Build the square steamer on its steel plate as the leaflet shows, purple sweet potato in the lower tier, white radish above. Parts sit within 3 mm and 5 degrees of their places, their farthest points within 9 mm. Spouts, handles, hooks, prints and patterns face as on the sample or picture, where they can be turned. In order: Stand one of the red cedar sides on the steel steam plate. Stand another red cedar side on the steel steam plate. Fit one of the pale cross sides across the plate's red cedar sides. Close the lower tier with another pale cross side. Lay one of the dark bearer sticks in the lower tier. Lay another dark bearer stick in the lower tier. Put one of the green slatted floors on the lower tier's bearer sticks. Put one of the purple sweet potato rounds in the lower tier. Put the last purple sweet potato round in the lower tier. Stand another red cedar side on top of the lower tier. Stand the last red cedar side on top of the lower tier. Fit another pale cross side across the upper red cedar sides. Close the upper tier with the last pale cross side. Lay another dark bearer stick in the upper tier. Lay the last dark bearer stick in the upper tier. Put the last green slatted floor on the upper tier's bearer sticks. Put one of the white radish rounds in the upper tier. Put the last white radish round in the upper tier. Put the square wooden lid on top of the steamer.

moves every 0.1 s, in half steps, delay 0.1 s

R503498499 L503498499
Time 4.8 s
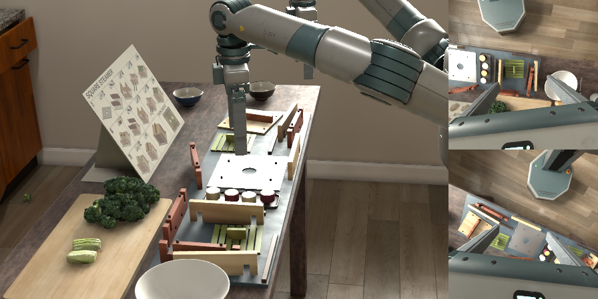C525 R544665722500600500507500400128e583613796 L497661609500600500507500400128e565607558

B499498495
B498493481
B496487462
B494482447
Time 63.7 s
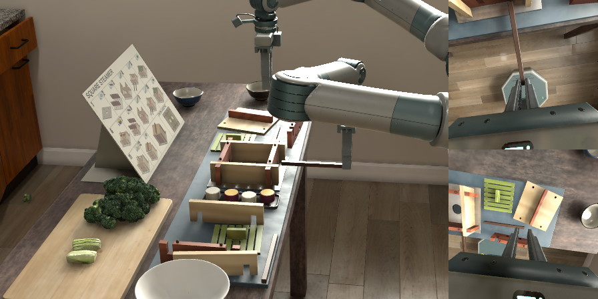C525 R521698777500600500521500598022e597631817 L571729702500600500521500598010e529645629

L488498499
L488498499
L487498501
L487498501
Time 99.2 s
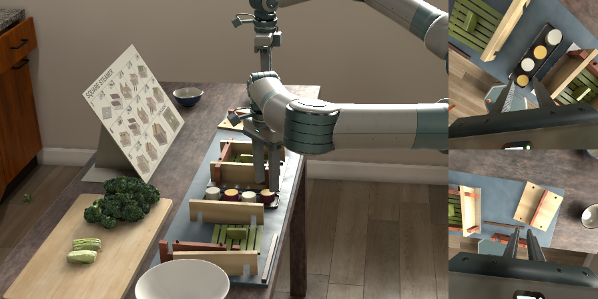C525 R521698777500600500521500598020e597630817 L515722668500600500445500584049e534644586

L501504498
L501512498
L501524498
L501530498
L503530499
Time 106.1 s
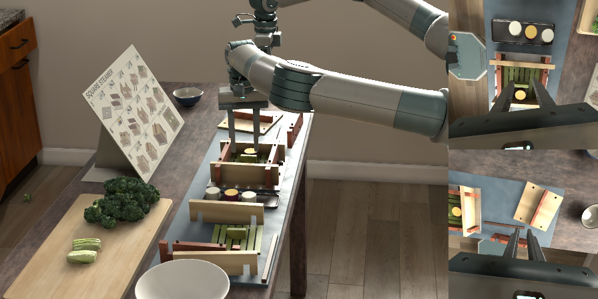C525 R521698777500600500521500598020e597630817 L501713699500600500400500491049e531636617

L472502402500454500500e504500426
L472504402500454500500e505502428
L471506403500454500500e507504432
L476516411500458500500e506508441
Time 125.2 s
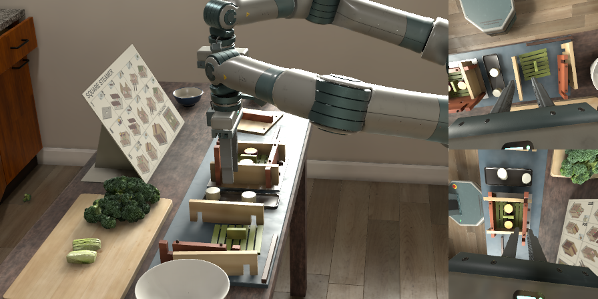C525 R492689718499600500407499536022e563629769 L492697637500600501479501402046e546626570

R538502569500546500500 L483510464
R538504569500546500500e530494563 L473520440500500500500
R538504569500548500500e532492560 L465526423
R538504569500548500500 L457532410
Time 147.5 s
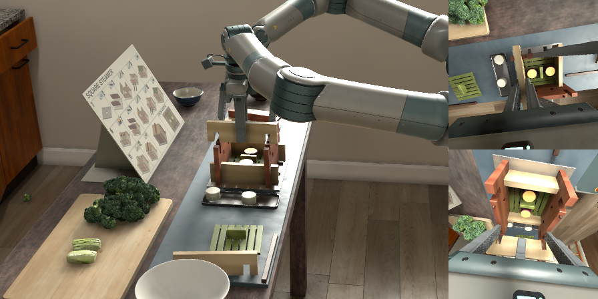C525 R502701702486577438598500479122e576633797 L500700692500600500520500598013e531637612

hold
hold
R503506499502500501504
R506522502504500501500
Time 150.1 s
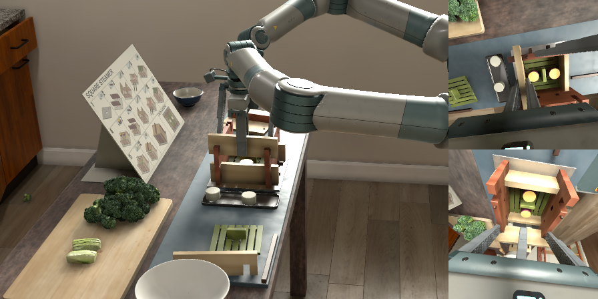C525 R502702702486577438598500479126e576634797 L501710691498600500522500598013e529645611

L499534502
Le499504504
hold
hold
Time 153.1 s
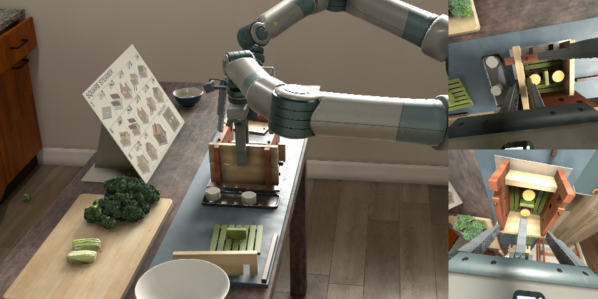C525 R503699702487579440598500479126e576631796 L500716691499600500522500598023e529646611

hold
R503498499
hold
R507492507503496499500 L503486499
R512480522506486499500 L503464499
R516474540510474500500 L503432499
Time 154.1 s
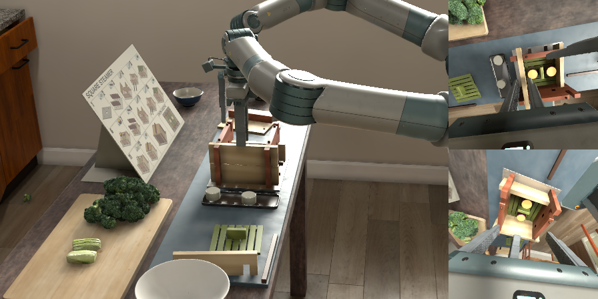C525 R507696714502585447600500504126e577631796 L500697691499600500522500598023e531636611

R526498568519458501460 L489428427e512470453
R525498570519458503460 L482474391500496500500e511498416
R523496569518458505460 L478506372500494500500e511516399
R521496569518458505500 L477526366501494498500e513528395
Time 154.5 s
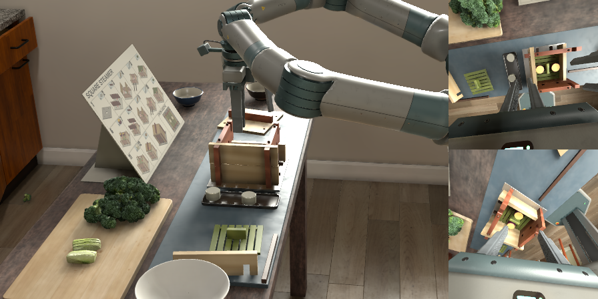C525 R511696726513590458596500529052e577630796 L497688676499600500520500598023e534632599

R522496571517458507500 L479532367499494497500e518530399
R521498572519458508500 L477532369498494499500e522532404
R521496572518458510500 L479532370498494499500e526528409
R521496572516458508500 L479532370500494500500
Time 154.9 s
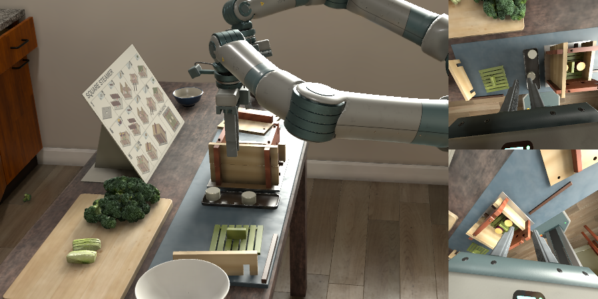C525 R514695738517594472585500553050e579629797 L493694653500600500516500599023e538637581

R518496573515458510500 L477534369500494500500
R518496573514458512500 L476534371500494500500
R517496572513458513500 L476534371499494502500
R518496573513458513500 L478532372499494502500e534526431
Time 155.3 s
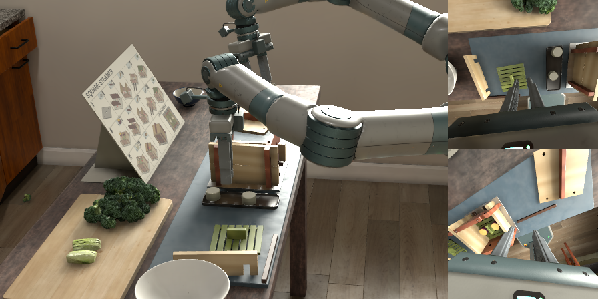C525 R517695751516597484569500572050e582627801 L489700630500600501513499599023e544643565

R518496570513458513500 L479532370499494502500e536522435
R518496570512458515500 L479532370498494499500e536520443
R516496569512458515500 L478532372498494499500
R515496571509458516500 L478530379500494500500
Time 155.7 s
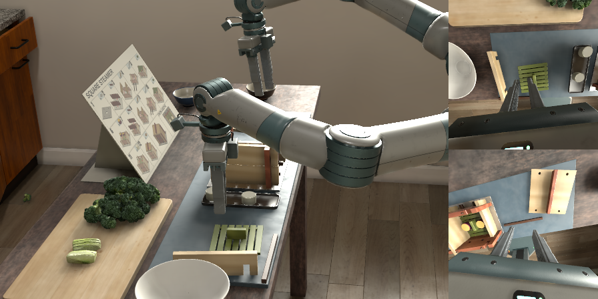C525 R519694763510599494548500588050e588627807 L485706608500600501509499600023e551647554

R515498571508458517500 L480528390499496502500
R514508565504460515500 L487530416499496502500
R512520554504468512500 L493534449
R509524537502478508500 L498532477
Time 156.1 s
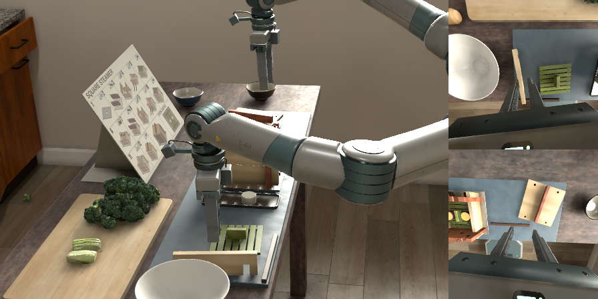C525 R521695774502600499526500597050e596629815 L482712591500600501506499600023e555651548

R505516521502488504500
hold
hold
hold
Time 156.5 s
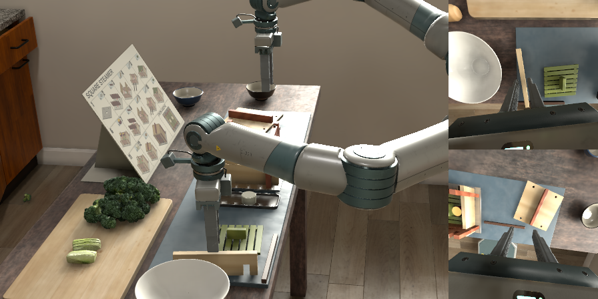C525 R522698777500600500521500598050e597630817 L482715591500600500506500600023e555652547

hold
hold
R503498502 L502496504
hold
R503498502
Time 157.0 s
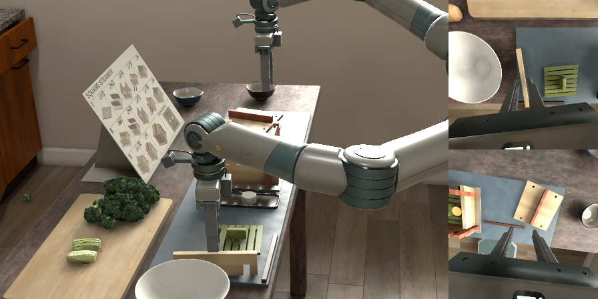C525 R522697777500600500521500598050e597630817 L482715591500600500506500600023e555652547

hold
hold
L504506501
L506518499
L506530499e496510502
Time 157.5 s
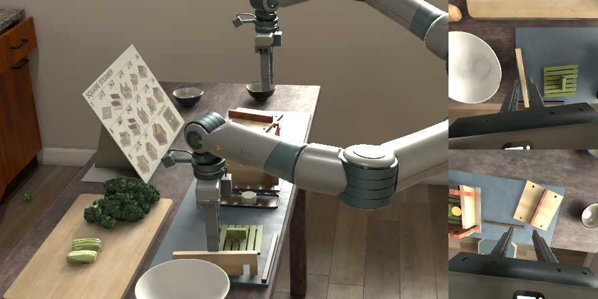C525 R522697777500600500521500598050e597630817 L482716591500600500506500600023e555653547

L503538499e495508504
L502542501
L503546499
L503546499
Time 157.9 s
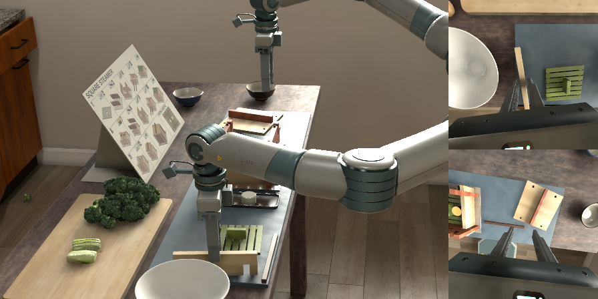C525 R522697777500600500521500598050e597630817 L482723591500600500506500600023e555655547

L503542499
L502534501
L503524502
L502512501
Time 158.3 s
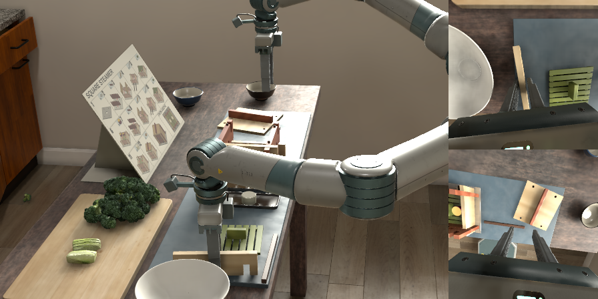C525 R522698777500600500521500598050e597630817 L482730591500600500506500600023e555658547

L502504501
hold
L503498499500500500477
hold
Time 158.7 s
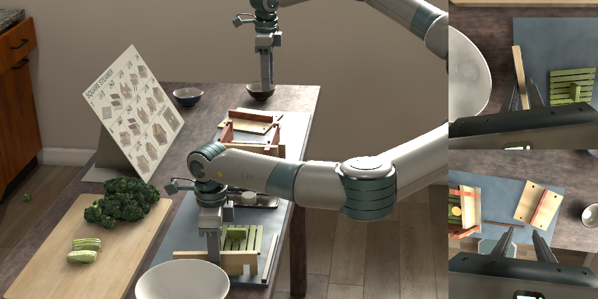C525 R522697777500600500521500598050e597630817 L482731591500600500506500600012e555658547

hold
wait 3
L504480508
L505462518
L509444540500502500500
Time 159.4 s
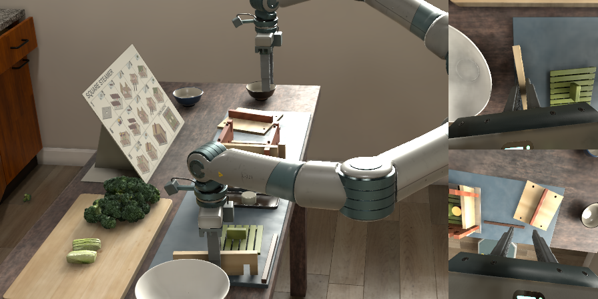C525 R522697777500600500521500598050e597630817 L482730591500600500506500600013e555657547

L514440565
L521444594500504500500e473470537
L525450613
L526456622500504500500
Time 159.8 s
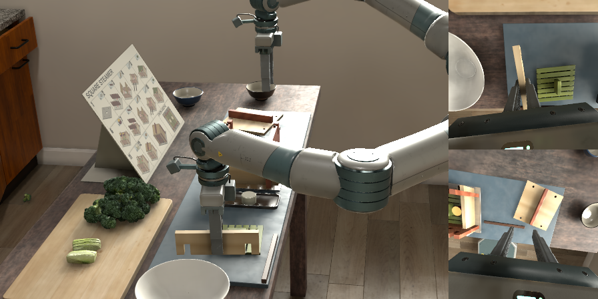C525 R522697777500600500521500598050e597630817 L484721603500600500508500600013e552653552

L529458626500504500500
L528458627500504500500
L528458627500504500500e458472573
L528458627501504498500e458468580
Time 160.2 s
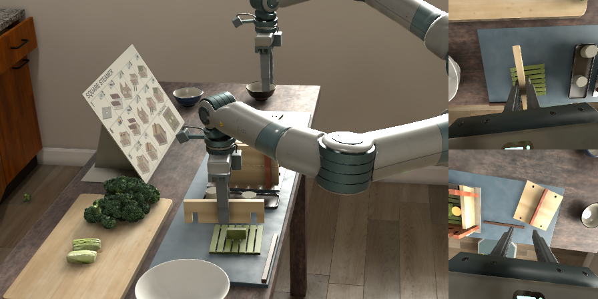C525 R522697777500600500521500598050e597630817 L489713625500600500510500600013e544649562

L529460626501504498500
L528460627502504501500
L528460627502506501500
L527460624e466474597
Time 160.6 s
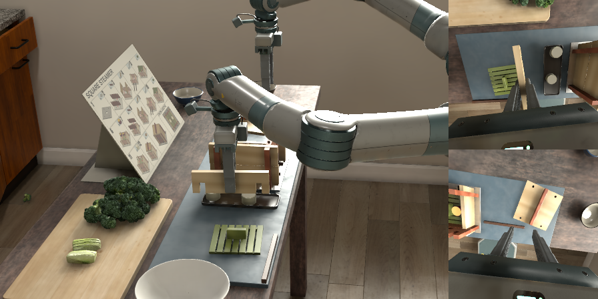C525 R522698777500600500521500598050e597630817 L493707647500600500512500599013e538644577

L527460624500504500500e469472602
L527458624500504500500e473470607
L528458627e478476608
L528458627502504501500e482476613
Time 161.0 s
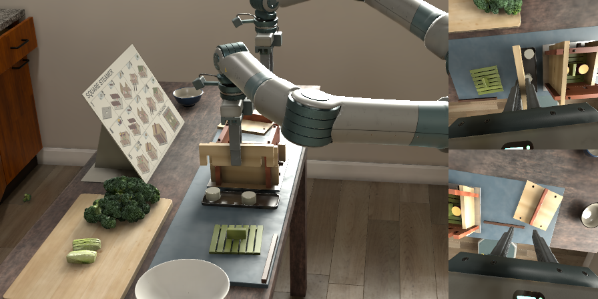C525 R522698777500600500521500598050e597630817 L497700669500600499515501599013e533638594

L529460626502504501500e487476616
L527460624502506501500e493476618
L527460624e498478621
L527462624500504500500e504482623
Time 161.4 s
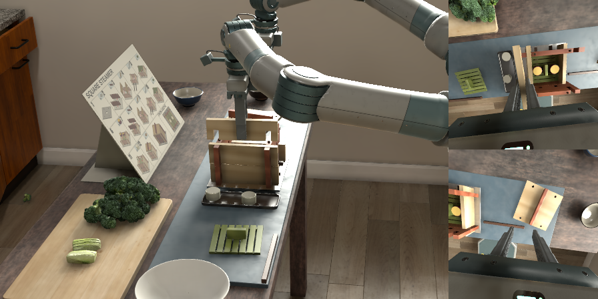C525 R522698777500600500521500598050e597630817 L501693691500600500518500598013e532633614

L527468624500504500500e509486627
L528484623502504501500e511494626
L525504616502504501500e514506618
L522530592502504501500
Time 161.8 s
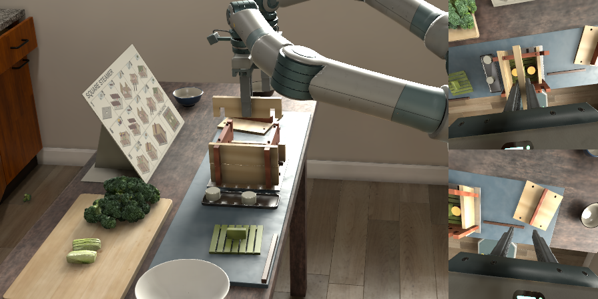C525 R522698777500600500521500598050e597630817 L506689713500600499520501598013e533631636

L514550565
L508554534
L504546512
L502526501
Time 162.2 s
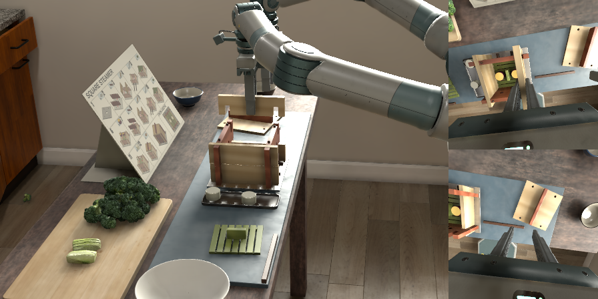C525 R522698777500600500521500598050e597630817 L508697725500600500522500598013e534637643

hold
L502500497
hold
hold
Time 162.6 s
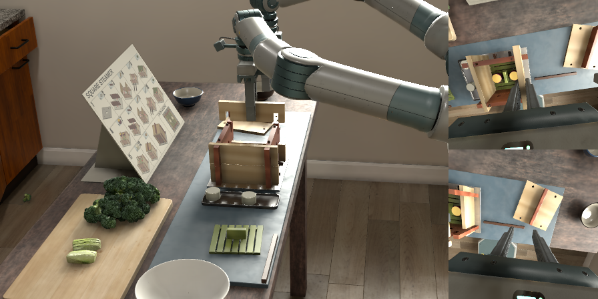C525 R522698777500600500521500598050e598630817 L508700725500600500522500598013e533638643

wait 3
L502498494
hold
L502498494
hold
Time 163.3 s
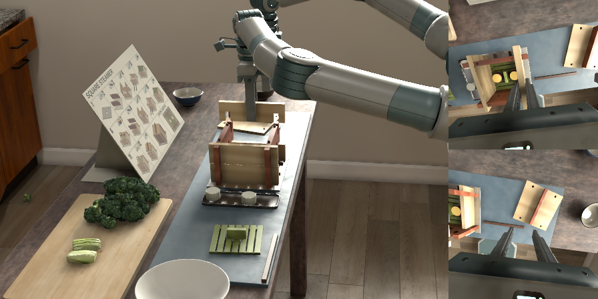C525 R522698777500600500521500598050e597630817 L508700724500600500521500598013e533638643

hold
L501500498
L501502498
L501506498
L501508498
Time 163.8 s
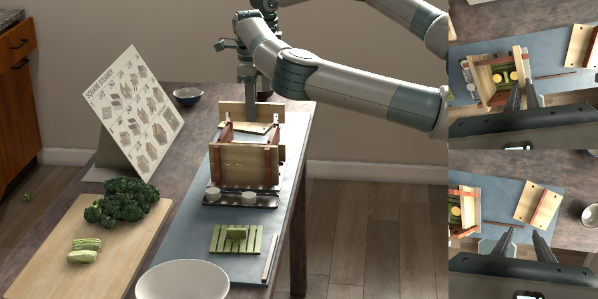C525 R522698777500600500521500598050e597630817 L508700724500600500521500598013e533638643

L501514498
L501520498
L502526497
L502530497e497516501
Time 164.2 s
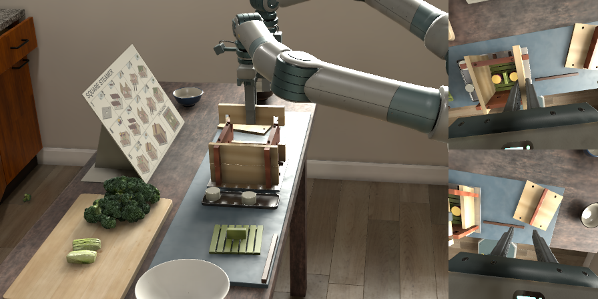C525 R522698777500600500521500598050e597630817 L508703724500600500521500598013e533640643

L505532496
L505534496
L502536497
L502538497
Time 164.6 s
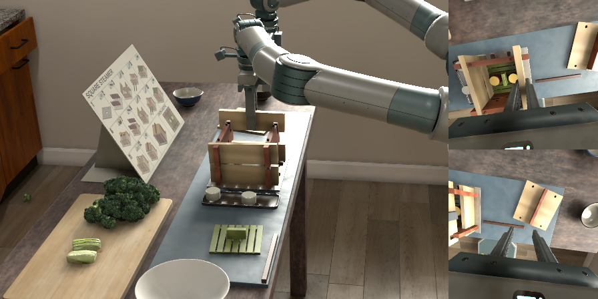C525 R522697777500600500521500598050e597630817 L508707724499600500521500598013e532642643

L501538498
L501542498
L501546498
L501544498
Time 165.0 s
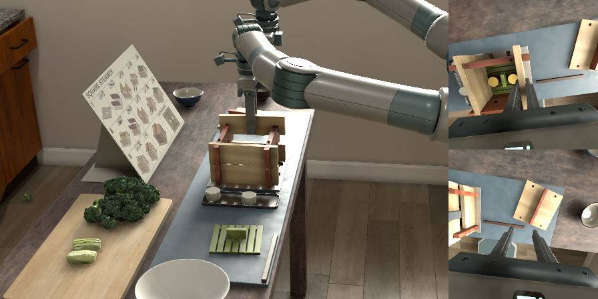C525 R522697777500600500521500598050e597630817 L508710724501600500521500598013e532644643

L504538498
hold
hold
hold
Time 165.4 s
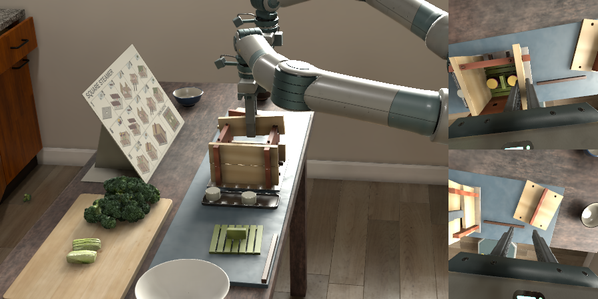C525 R522698777500600500521500598050e597630817 L507712724499600500521500598013e532645643

L504514498
L504502498499500497510
L504500498
L504492498
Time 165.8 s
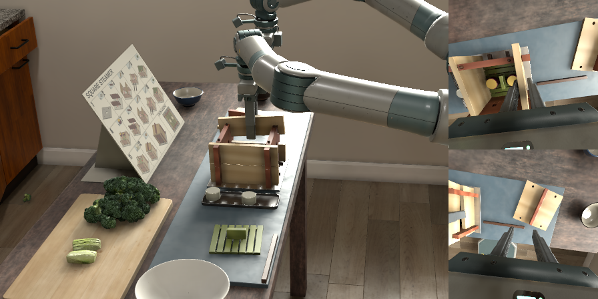C525 R522698778500600500521500598050e597630817 L507713725500600500521500598023e532646643

L505488496502500501500
L505488496
L502476497e504482505
L501456498
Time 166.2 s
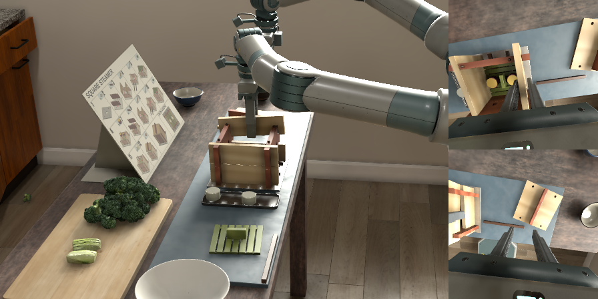C525 R522697777500600500521500598050e598630817 L508711724500600500521500598023e532644642

L501434498
L501422498
L500424500
L499440502500494500500
